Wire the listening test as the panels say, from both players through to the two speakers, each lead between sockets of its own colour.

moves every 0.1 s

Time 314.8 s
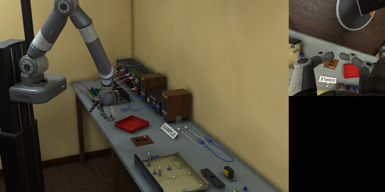C520 R449706718497600504440495580014t500480658i530624657m500518660r470625657e406549712

B491501431
B492501436
B493501442
B493501449
B494501456
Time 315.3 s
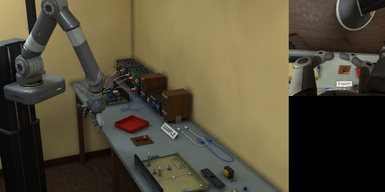C520 R438706695498600505460495592014t500480658i530624657m500518660r470625657e395549699

R500500501 B495501464
B497500472
B498500480
B499500489
R501500501500499500500 B501500497
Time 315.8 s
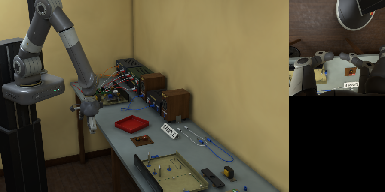C520 R432706686498600505469495595014t500480658i530624657m500518660r470625657e390549694

B509500500
B520500500
B530500499
B540500498
B548500497
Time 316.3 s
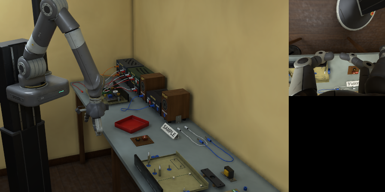C520 R442706679499600505468495595014t500480658i530624657m500518660r470625657e400549687

B555500497
B560500498
B565500498
B566500499
B566500499
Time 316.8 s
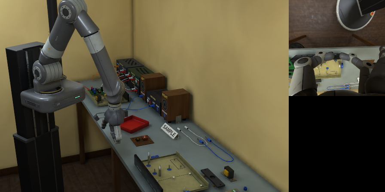C520 R468706657498600505469495595014t500480658i530624657m500518660r470625657e425549665

B564500499
B560500499
B555500499
B549500500
B541500500
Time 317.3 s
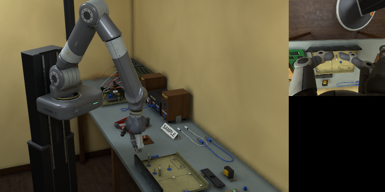C520 R493706637498600505469495595014t500480658i530624657m500518660r470625657e450549645

B531500500
B520500500
B509500500
B503500504
B503500512
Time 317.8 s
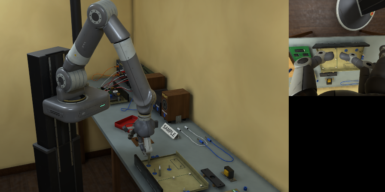C520 R500706631498600505469495595014t500480658i530624657m500518660r470625657e458549639

B505500522
B508500532
R500500501 B511500540
B513501548
B514501555
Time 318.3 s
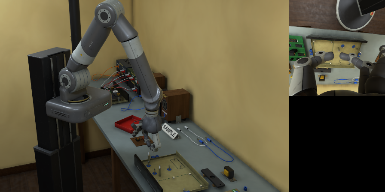C520 R510706641498600505457495590014t500480658i530624657m500518660r470625657e467549644

B516501561
B518501567
B520501572
R501500501 B521502576
B521502578
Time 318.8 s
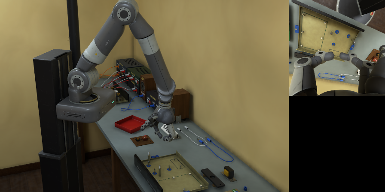C520 R526706665497600504435495576014t500480658i530624657m500518660r470625657e483549656

B521502578
B521502578
B521502578
B520502575
B519502571
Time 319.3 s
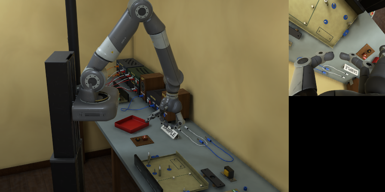C520 R535706697495600503415495553014t500480658i530624657m500518660r470625657e497549676

B518502567
B516501561
R500500499 B514501554
B513501548
B511501541
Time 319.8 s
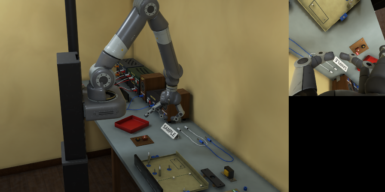C520 R536706721495600502406495532014t500480658i530624657m500518660r470625657e504549692

B508501531
B505501522
B503501513
R500500499
R501500499
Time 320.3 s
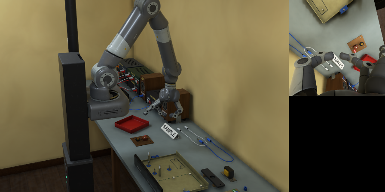C520 R535706729495600501403495526014t500480658i530624657m500518660r470625657e505549698

hold
hold
R502498501 B500500500
R507497502500499500500
R516500505500497500500
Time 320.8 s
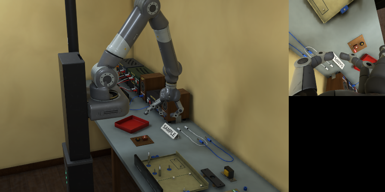C520 R536705729495600501403495525014t500480658i530624657m500518660r470625657e505549697

R526507508500495500500
R537519511500493501500
R545530512500492501500
R548537513500491500500
R547539513500491500500
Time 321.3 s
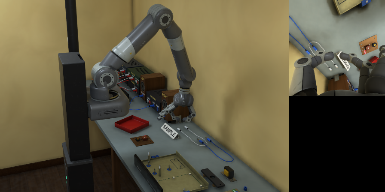C520 R557717735493600500401493512014t500480658i530624657m500518660r470625657e522564700

R545541512501491500500
R544542512501491499500
R540539511500493499500e524545511
R534533510500495499500e518540511
R525525508
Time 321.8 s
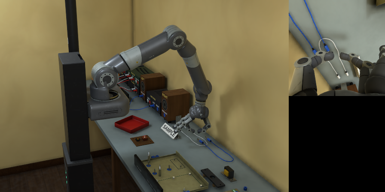C520 R579739742492600499400492497014t500480658i530624657m500518660r470625657e539590705

R518518505501499498500
R511510503
R506505502
hold
R500500501500500500500
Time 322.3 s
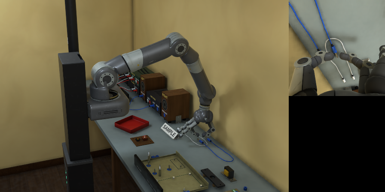C520 R585744743493600500400493496014t500480658i530624657m500518660r470625657e541597706

R500500500
R500500500
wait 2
R502501498
R504504495
R506509493500501500500
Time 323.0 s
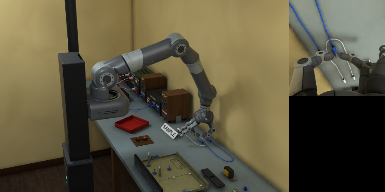C520 R586745742493600500400493496014t500480658i530624657m500518660r470625657e542598706

R507514492
R507518493500501499500
R505519494t500505500m500496500
R502514497m500495500
R500509499t500505500m500495500
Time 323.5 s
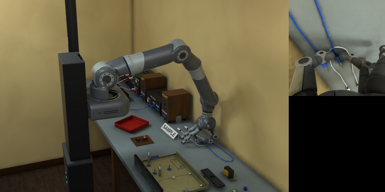C520 R588754739493600500400493498009t500483658i530624657m500515660r470625657e544606705

Rt500504500m500495500
R500501500t500503500m500499500
Rt500503500
Rt500500499m500497498
R500500500t500501499i500498502m500494497r500498502
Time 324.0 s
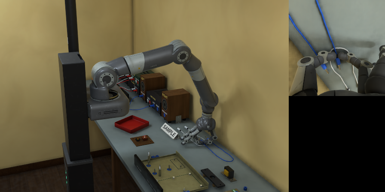C520 R589755739494600500400494498003t500487658i530624657m500513660r470625657e544607705

R500498500t500501499i500497503r500495504
R500493500i500495504r500494505
R500489500t500502499i500492506m500496498r500492506
R500485500i500492506r500492506
R500484500i500492506r500492506
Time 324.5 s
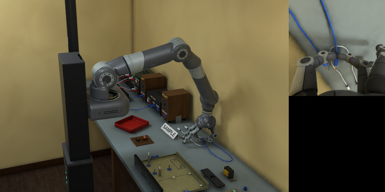C520 R589750739494600500400494498000t500487657i530616663m500509659r470616664e544603704

R500486500i500492505m500496498r500492505
R500490500t500503499i500492505m500495498r500492505
Ri500492505r500492505
R500499500i500493504r500492505
Rt500504498i500493504m500494497r500492505
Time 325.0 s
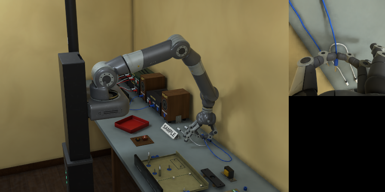C520 R588746739494600500400494498000t500487657i530605671m500509659r470604672e543600703

Ri500493504r500494503
R500498500m500493497
R500492500i500495503m500493496
R500483500500501500500t500504498i500495502r500498501
R500467501500506501500t500505498m500493496r500497501
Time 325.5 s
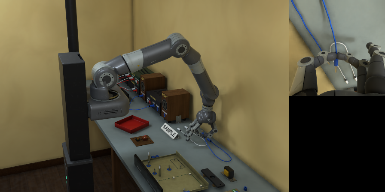C520 R589742739494600500400494498000t500487657i530597675m500508660r470597675e542597703

R500451502500511501500i500498501
R500437503500517500500m500492495e478455499
R500430505500521500500t500506497m500490495
R500427506500523501500m500489494
R500427506499524501500t500507496
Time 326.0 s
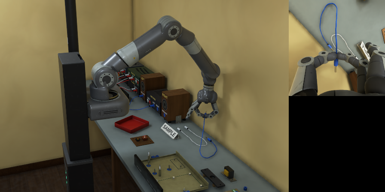C520 R589709741494600503405494531000t500488658i530595676m500508660r470595676e530574701

R500427506499525501500m500489493
R500428506500525501500
R500427505500524501500
R500427506500524501500
R501427506499524501500
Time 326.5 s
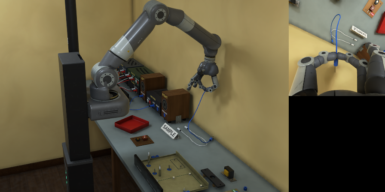C520 R589669744496600505429493570000t500488658i530595676m500508660r470595676e513556699

R501427506499524501500
R500427506499522501500
R500427504500520500500
R501427503500514500500
R500429502499508501500
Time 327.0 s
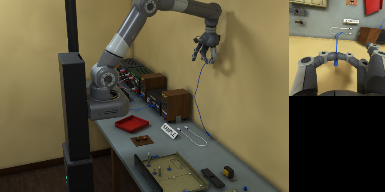C520 R589629747498600506460494591000t500488658i530595676m500508660r470595676e502548699

R498436504
R495446506
R491462508
R487477511
R482490515
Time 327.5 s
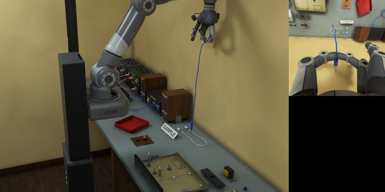C520 R585603750498600506463494593000t500488658i530595676m500508660r470595676e500547700

R478497518
R473500521
R469500525
R464500528
R460500531
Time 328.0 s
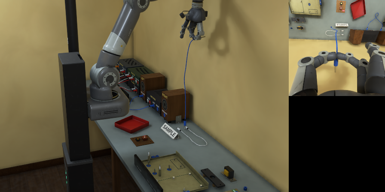C520 R569603763497600505463494593000t500488658i530595676m500508660r470595676e491543702

R456499535
R452499538
R448500541
R444499544
R442499546
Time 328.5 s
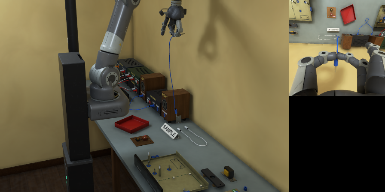C520 R542602784498600505463494593000t500488658i530595676m500508660r470595676e481540704

R442500546
R442500546
R442500546
R441499547e489506523
R442499546
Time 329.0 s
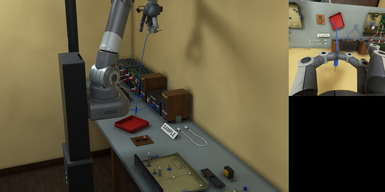C520 R509602810498600505463495593000t500488658i530595676m500508660r470595676e475542714

R443500545501500500500
R445500543502500500500
R448499541504500500500
R452499538504500500500
R457500534505500500500
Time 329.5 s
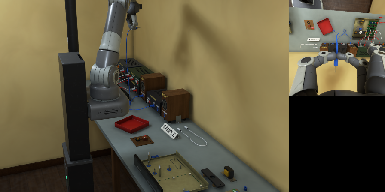C520 R479602833498600508463492593000t500488658i530595676m500508660r470595676e470548730

R461500530506500500500
R466499526506500500500
R470499523505500501500
R475499520
R479501518502500501500
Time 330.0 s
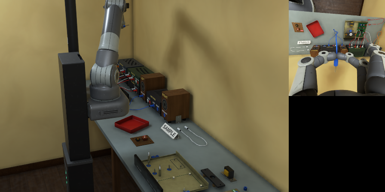C520 R461602847498599515463485592000t500488658i530595676m500508660r470595676e464554740

R483507514
R487515510
R494530505
R502545502499499500500
R510556498497499500500
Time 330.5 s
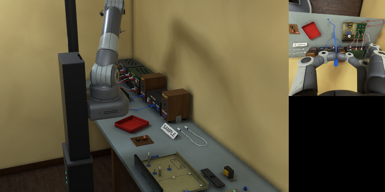C520 R455615852498599515463485592000t500488658i530595676m500508660r470595676e463557744

R516562495497500500500
R519564493497500501500
R521563492
R523563492501499502500
R524563491502499502500
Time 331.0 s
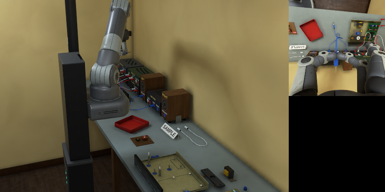C520 R466651849496599511462488592000t500488658i530595676m500508660r470595676e471560745

R525562490503499502500
R525561491505499502500
R526561491506499503500
R527561490506499503500
R528561491506499502500
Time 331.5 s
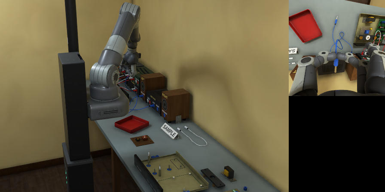C520 R479685844491598519462479590000t500488658i530595676m500508660r470595676e484566747

R528561492506500502500
R528561492506500502500
R528561492505499502500
R528561493504499501500
R527561494
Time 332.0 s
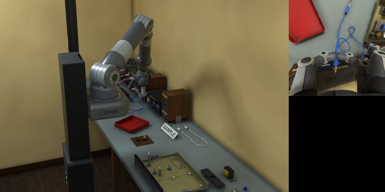C520 R494719840487595527462470587000t500488658i530595676m500508660r470595676e501584751

R524556496
R521549498
R516538499
R511528500
R506517501
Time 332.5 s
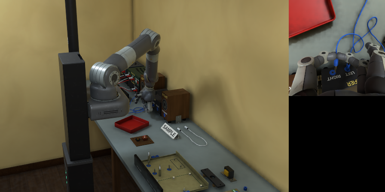C520 R504743839487595527462470587000t500488658i530595676m500508660r470595676e509603755

R504510500501500500500
R502504500
R501501500
hold
hold
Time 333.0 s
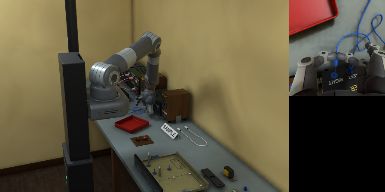C520 R505746840487595528462469587000t500488658i530595676m500508660r470595676e510606755

R501500500t500506497m500491495
R503500500500500499500t500505498m500492496
R504500500t500504498m500493496
R504499500m500494497
R505499500
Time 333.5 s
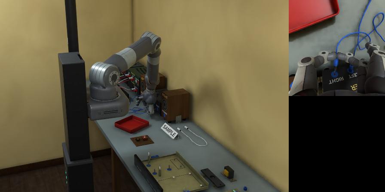C520 R506746840488595528461469587000t500488658i530595676m500508660r470595676e510606755

R505500501t500503498i500502499r500502499
R504501501i500503499m500495497r500503498
R504501501i500505498r500505498
R504501501500499500500i500505498r500505498
R504501502i500504498r500505498
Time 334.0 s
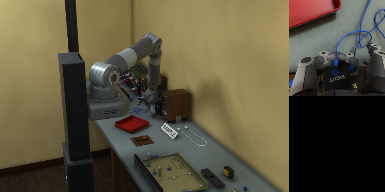C520 R509747840487595528461469587000t500488658i530599674m500509660r470600674e511608755

R504500502500500499500i500504498
R502497501501501498500r500503498
R500495500i500503498
R501495500501500498500
R501495499501500498500
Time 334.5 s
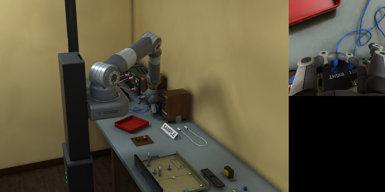C520 R510745841490595529460469586000t500487658i530603672m500508660r470603672e510606755

R501494499501500498500
R502495500501501497500
R504498501501501496500
R504500502502500496500t500503498i500501500m500496498r500501499
R506499502502501496500
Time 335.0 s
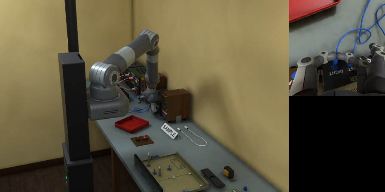C520 R511744841495595532459469586000t500487659i530605671m500508660r470604672e507603756

R507498502502501496500
R507498503
R508499503501500497500
R509499503501500497500
R507499502501500498500
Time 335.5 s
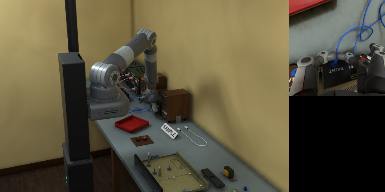C520 R513744842500594534459470586000t500486659i530605671m500509660r470605671e503601758

R508498503501501497500
R509498503
R510498504
R513498505
R515497505
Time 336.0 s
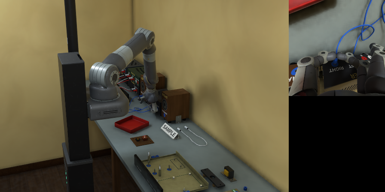C520 R514744842502594534459470586000t500486659i530605671m500509660r470605671e502601759

R514497505
R512497504
R512496504
R514496505
R516496506
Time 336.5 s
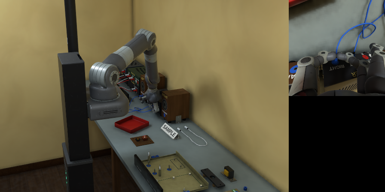C520 R516744843502594533459470586000t500486659i530605671m500509660r470605671e503603758

R518495507
R520495507
R521495507
hold
R502501500500500500500 B500500500
